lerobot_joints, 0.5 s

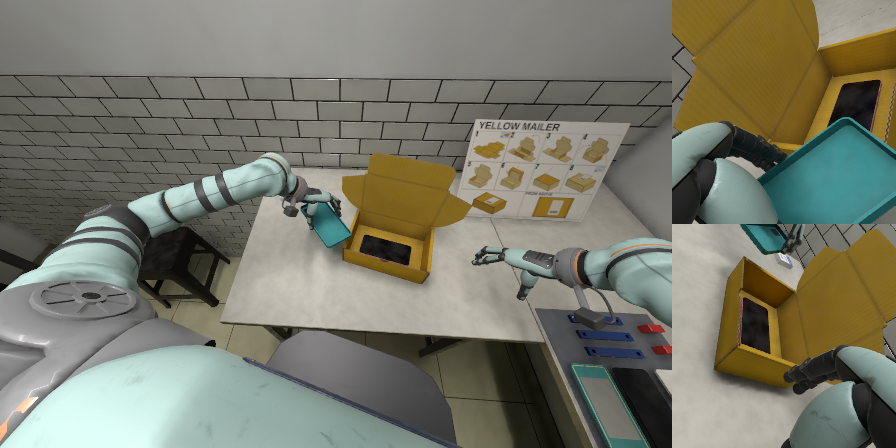R joints 21 71 -24 125 96 -69 10, 377 -237 1005, 0 0 -100, 58 82 0, 81, tips 13 -10 103, 18 89 104, 3 89 105. L joints 34 60 -38 114 87 -67 33, 430 178 977, -13 -15 -98, -79 62 1, 72, tips 12 1 104, 18 -84 106, 4 -83 105. Torso joints 337. Base. Head 18 51. Camera 85 24 1459, 57 20 -80, 32 -95 -1
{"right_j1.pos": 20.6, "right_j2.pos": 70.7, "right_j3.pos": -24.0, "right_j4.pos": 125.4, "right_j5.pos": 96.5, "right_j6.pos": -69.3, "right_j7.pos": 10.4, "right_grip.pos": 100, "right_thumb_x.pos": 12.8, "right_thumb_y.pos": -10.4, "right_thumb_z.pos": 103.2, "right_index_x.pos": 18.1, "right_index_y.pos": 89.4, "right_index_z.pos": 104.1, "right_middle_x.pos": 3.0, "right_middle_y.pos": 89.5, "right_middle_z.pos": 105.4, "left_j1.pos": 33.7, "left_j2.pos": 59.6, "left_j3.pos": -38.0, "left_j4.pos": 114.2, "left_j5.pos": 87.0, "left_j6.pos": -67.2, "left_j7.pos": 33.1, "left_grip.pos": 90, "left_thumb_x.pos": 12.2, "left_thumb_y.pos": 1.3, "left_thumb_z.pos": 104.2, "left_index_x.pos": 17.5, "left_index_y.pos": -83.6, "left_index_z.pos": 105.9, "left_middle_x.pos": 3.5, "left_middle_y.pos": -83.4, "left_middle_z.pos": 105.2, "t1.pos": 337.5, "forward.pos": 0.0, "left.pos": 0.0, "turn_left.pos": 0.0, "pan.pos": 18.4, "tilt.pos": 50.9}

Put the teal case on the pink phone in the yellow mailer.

{"right_j1.pos": 20.5, "right_j2.pos": 70.7, "right_j3.pos": -24.0, "right_j4.pos": 125.4, "right_j5.pos": 96.5, "right_j6.pos": -69.2, "right_j7.pos": 10.4, "right_grip.pos": 100, "right_thumb_x.pos": 12.9, "right_thumb_y.pos": -10.6, "right_thumb_z.pos": 103.6, "right_index_x.pos": 18.3, "right_index_y.pos": 90.0, "right_index_z.pos": 104.2, "right_middle_x.pos": 3.1, "right_middle_y.pos": 89.7, "right_middle_z.pos": 105.4, "left_j1.pos": 41.0, "left_j2.pos": 41.2, "left_j3.pos": -46.4, "left_j4.pos": 117.7, "left_j5.pos": 61.9, "left_j6.pos": -87.0, "left_j7.pos": 80.8, "left_grip.pos": 72, "left_thumb_x.pos": 12.1, "left_thumb_y.pos": -13.8, "left_thumb_z.pos": 104.7, "left_index_x.pos": 17.4, "left_index_y.pos": -76.9, "left_index_z.pos": 107.5, "left_middle_x.pos": 3.7, "left_middle_y.pos": -76.4, "left_middle_z.pos": 105.5, "t1.pos": 337.1, "forward.pos": 0.0, "left.pos": 0.0, "turn_left.pos": 0.0, "pan.pos": 18.3, "tilt.pos": 50.8}
